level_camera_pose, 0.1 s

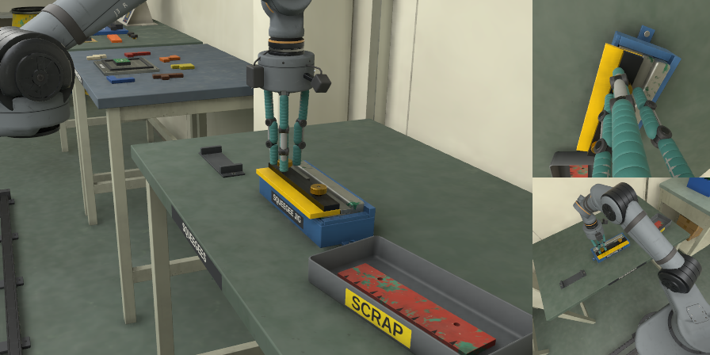R 36 380 1130, 0 100 0, 10 0 99, 33. Base. Camera 467, 0 35 94, 100 0 0
R509595533500600500510500599033 B500500500

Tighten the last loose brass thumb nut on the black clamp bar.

R509595533500600500512500599016
